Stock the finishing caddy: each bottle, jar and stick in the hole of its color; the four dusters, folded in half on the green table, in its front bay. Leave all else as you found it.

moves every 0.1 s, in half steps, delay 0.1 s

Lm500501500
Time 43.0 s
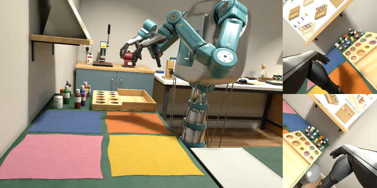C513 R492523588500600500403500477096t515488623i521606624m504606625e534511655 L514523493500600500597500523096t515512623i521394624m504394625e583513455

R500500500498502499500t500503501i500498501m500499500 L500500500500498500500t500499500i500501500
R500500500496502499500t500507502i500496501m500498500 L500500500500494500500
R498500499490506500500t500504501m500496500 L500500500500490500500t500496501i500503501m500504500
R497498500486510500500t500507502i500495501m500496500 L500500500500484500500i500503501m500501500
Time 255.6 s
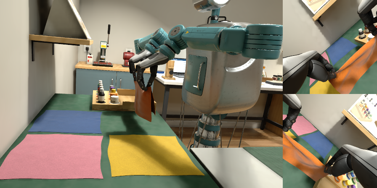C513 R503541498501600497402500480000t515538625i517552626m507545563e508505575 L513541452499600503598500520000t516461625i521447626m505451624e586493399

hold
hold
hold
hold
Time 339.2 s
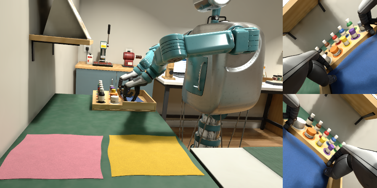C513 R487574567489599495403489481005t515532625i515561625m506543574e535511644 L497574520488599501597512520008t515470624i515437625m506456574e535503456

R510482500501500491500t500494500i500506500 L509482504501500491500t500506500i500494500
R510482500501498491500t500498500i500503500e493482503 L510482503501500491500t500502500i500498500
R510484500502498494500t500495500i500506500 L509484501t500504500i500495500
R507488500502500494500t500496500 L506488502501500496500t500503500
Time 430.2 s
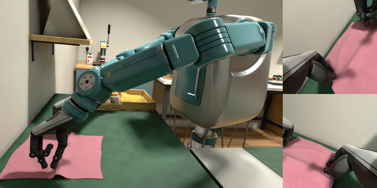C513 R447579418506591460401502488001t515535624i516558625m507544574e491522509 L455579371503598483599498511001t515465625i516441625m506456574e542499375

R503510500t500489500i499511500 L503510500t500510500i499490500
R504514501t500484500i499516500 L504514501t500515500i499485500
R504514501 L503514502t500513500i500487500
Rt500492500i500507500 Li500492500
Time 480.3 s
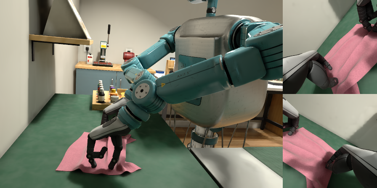C513 R487582426502598480400502500000t516550622i516565625m507545563e498532508 L487582379499600493600501500017t515476624i515431625m507456574e570500357

Lt500503501
L504510498t500503501i500499500
hold
hold
hold
hold
L504512498
Lt501503501
L504510498
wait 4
Lt500504500
hold
hold
hold
L504512498t501504500
hold
hold
L504510498
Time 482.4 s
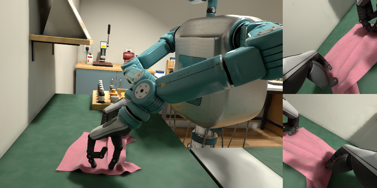C513 R487581426502598480400502500000t516550622i516565625m507545563e498532508 L487582379499600493600501500017t515476624i515431625m507456574e570500357

Lt501503501
hold
L504512498
hold
Li500500501
hold
L504510498t500502501
Li500499500
Li500498500
L504512498
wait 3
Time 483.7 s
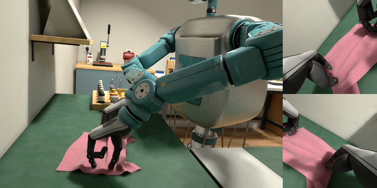C513 R487582426502598480400502500000t516550622i516565625m507545563e498532508 L487581379499600493600501500017t515476625i515431626m507456574e571500357

L503510500
Lt500502500
hold
Li500499500
hold
Li500498499
L504512498
hold
L503510500i500500501
L503510500i500501501
hold
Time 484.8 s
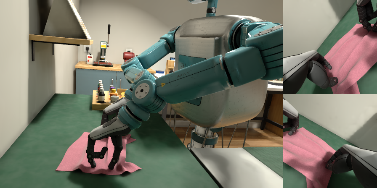C513 R487582426502598480400502500000t516550622i516565625m507545563e498532508 L487582379500600493600500500017t515476624i515430625m507456574e570500357

Lt499502500
hold
Li499501500
hold
L504508498
L504506498
Li500501500
Lt500501501
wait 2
Lt500501500
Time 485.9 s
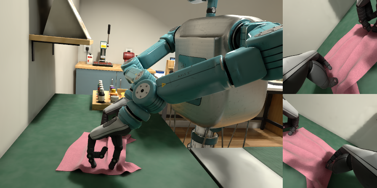C513 R487581426502598480400502500000t516550622i516565625m507545563e498532508 L487581379499600493600501500017t515476625i515431626m507457574e571500356

Lt500501500
L503504500i501501500
hold
L501506498
hold
Li500501499
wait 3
L501502498t500505500i499495501
L503502500t500506500
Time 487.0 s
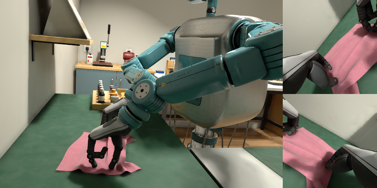C513 R487582426502598480400502500000t516550622i516565625m507545563e498532508 L487581379500600493600500500017t515476624i516431625m507457574e571500356

Lt500506500
Lt500505500i500497500
Lt500501500i500497500
Lt500499500i500496500
hold
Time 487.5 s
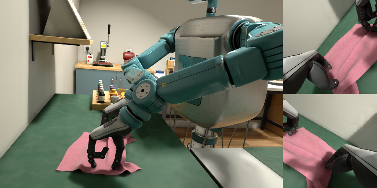C513 R487582426502598480400502500000t516550622i516565625m507545563e498532508 L487582379500600493600500500024t515482624i515427625m507457574e571500356

hold
Li500497500
Lt501499500
L498504499t501498500
Li500499500
L500506500t500494499i500505499m500500499
Lt501490499i501509499m500500497
hold
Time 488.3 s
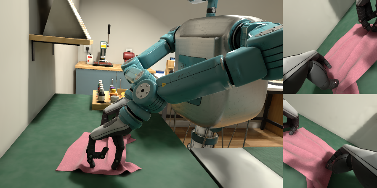C513 R487581426502598480400502500000t516550622i516565625m507545563e498532508 L487582379500600493600500500025t515481624i515425625m506456574e571500356

Lm500500497
Lt501493499i500501500m500500497
Li499499500m500500497
Lt500495500i499498501m500500497
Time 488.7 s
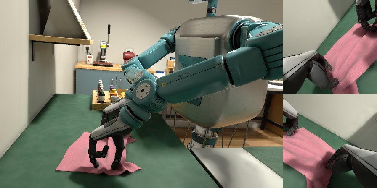C513 R487582426502598480400502500000t516550622i516565625m507545563e498532508 L488582379500600493600500500019t515479624i516433624m507456569e571500356

Lt500496500m500500499
Li500498501m500500501
Li500499500m500500503
Lt500494499i500501500m500500503
Lt501488498i501506499
